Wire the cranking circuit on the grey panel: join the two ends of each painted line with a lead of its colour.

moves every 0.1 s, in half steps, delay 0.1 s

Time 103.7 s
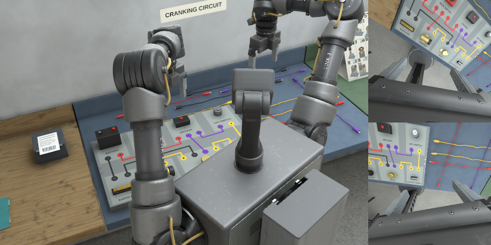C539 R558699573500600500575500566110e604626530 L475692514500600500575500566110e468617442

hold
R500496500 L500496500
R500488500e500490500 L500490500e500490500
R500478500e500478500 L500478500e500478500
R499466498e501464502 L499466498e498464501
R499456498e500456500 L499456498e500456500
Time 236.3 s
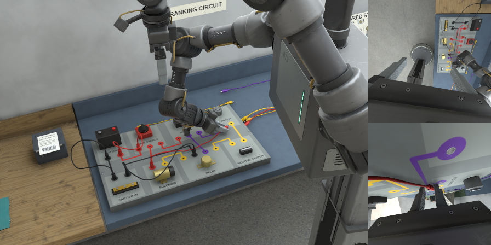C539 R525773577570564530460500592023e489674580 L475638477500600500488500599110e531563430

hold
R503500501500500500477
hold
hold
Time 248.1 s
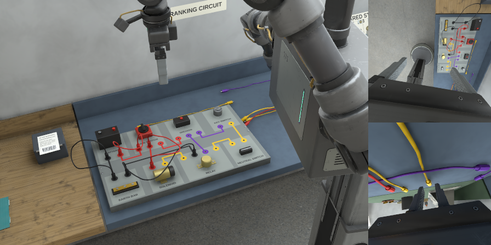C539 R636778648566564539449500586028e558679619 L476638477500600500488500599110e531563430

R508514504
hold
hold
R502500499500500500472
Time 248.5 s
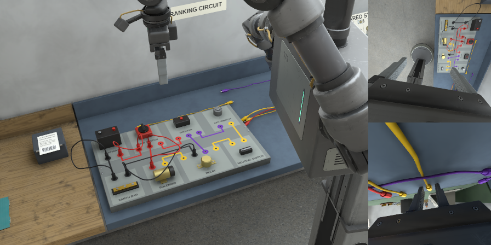C539 R637780649566564539449500586028e559681618 L475638477500600500488500599110e531563430

R500500500
hold
hold
hold
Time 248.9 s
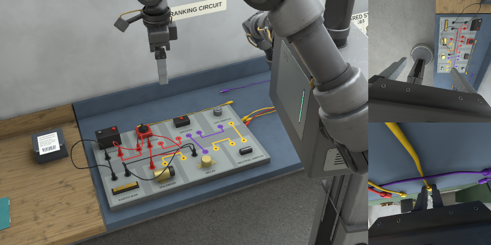C539 R637781649566564539449500586012e559682618 L476638477500600500488500599110e531563430

hold
R498476501
R493452505
R478418525499500498500
R460402545495500496500
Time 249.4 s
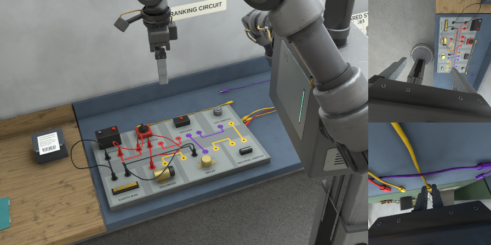C539 R636773651566564539449500586012e558674621 L476638477500600500488500599110e531563430

R433402568491502494500
R410422574487504495500
R388438556482506495500
R375444523478506496500
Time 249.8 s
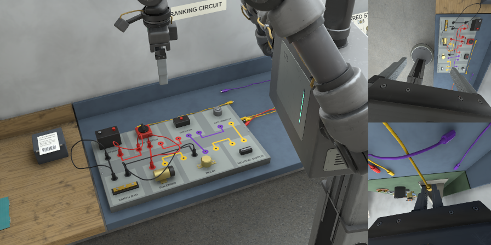C539 R623758662568565534450507586012e555657626 L476638477500600500488500599110e531563430

R371448480473508497500
R378450446472510498500
R384454420472512498500
R389458409470514499500
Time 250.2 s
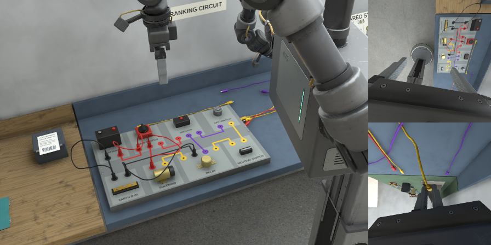C539 R596747656571569516456525586012e555641627 L475638477500600500488500599110e531563430

R388466402468516500500
R392472400468516503500
R391478398469516504500
R392482397470516509500
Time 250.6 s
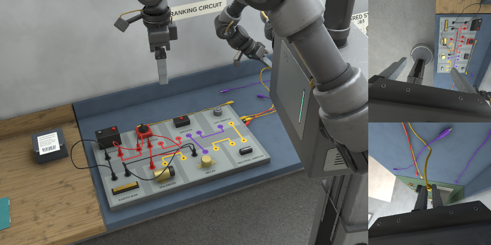C539 R578742640571571498463539584012e555639627 L475638477500600500488500599110e531563430

R390486394472516512500
R391488395475514517500
R389492397476514522500
R389494397479514526500
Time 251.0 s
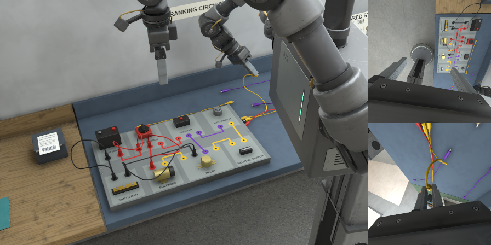C539 R557739621563575479466550579012e552641627 L475638477500600500488500599110e531563430

R391498398480512531500
R388500398483510536500
R389502399486506539500
R388502398488506542500
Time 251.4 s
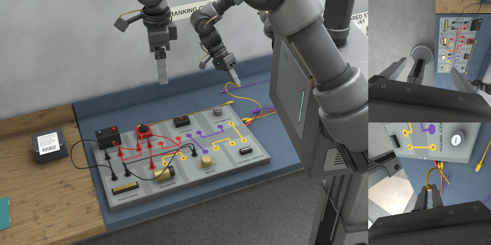C539 R536738602545583466461552576012e551640627 L475638477500600500488500599110e531563430

R391504398487504545500
R389504399490502548500
R389506399491498550500
R388508402494498551500
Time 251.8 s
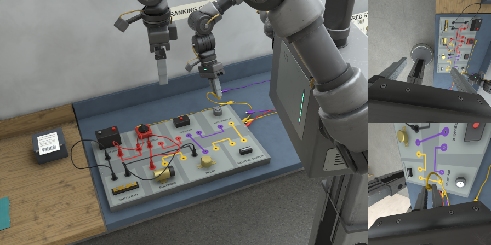C539 R515738584519590460447544573012e551640627 L476638477500600500488500599110e531563430

R390510401494496551500
R387510401495496549500
R389510399495494549500
R388514398496494547500
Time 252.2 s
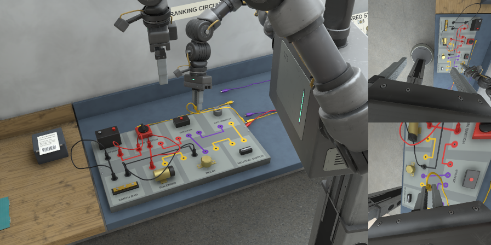C539 R495740566492590457434527570012e546645626 L476638477500600500488500599110e531563430

R389518397495494545500e439566474
R391524395494494541500e431572467
R401538396496496537500
R417558397496496532500
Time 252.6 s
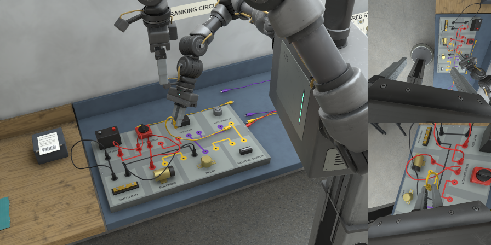C539 R471744544467582453425507565012e532661619 L476638477500600500488500599110e531563430

R445586421496498522500
R471604447496498515500
R493596476
R503574491
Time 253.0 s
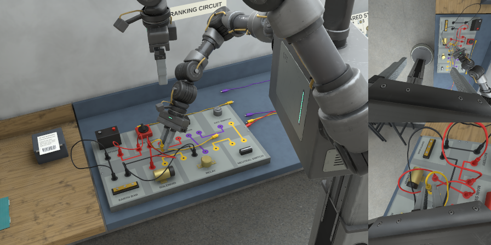C539 R464761533459577450423501564012e526677611 L475638477500600500488500599110e531563430

R504546499
R503524498
R502510499
hold
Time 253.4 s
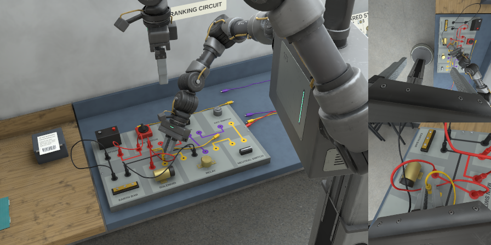C539 R464767533459576450423500564012e526680610 L476638477500600500488500599110e531563430

hold
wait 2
R501504497
R502510496
R502514496
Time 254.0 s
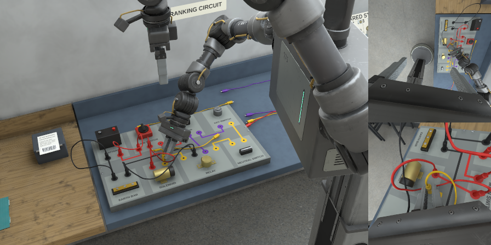C539 R464768532459577450423500564012e526681609 L476638477500600500488500599110e531563430

R502516499
R502516499
R502514499
R500510500
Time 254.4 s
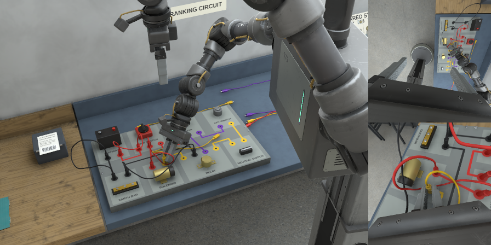C539 R465771532459576450423500564012e526683608 L476638477500600500488500599110e531563430

hold
hold
R500512500
R500520500
R500524500
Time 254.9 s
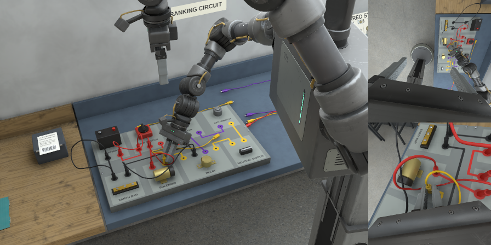C539 R465771532459576450423500564012e526683608 L476638477500600500488500599110e531563430

R500526500
R500526500503500498500
hold
hold
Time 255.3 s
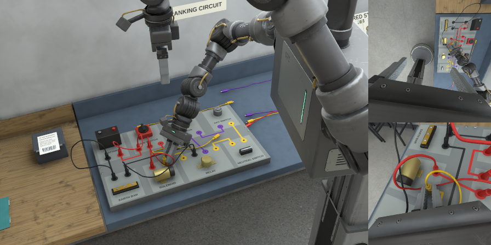C539 R465772532457575449423500564012e526684608 L477638477500600500488500599110e531563430

R500520500
R501520502
R501524502
R501530502
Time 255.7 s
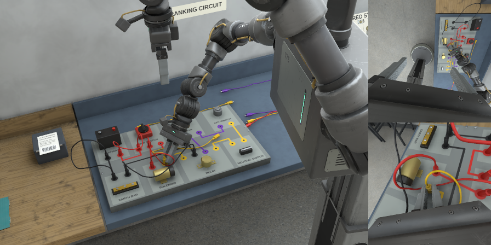C539 R465772532458575449423500564012e526684608 L476638477500600500488500599110e531563430

R501532502
hold
hold
hold
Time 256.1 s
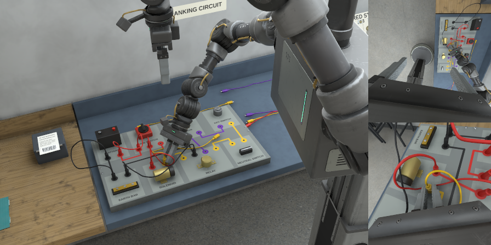C539 R465772532457574449423499564012e527684608 L477638477500600500488500599110e531563430

R501516502
R501504502
R501500502
hold
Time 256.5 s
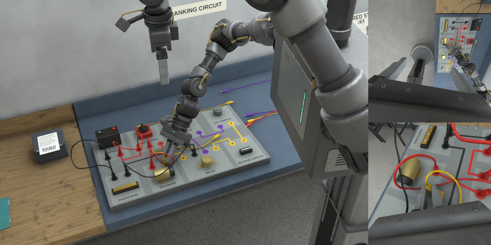C539 R465772532458575450423500564012e526684608 L476638477500600500488500599110e531563430

hold
hold
hold
hold
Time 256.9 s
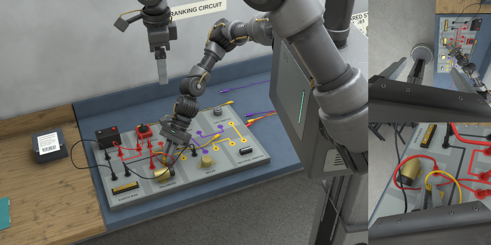C539 R465771532458576450423500564012e526684608 L476638477500600500488500599110e531563430

hold
R502500503502500499510
R502500503502500499504
hold
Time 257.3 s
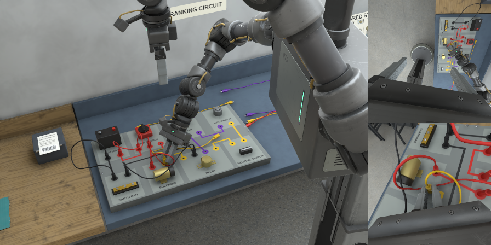C539 R465771532459576450423500564012e526684608 L475638477500600500488500599110e531563430

R501500502
R499498498
R499496498
R499494498500500500484
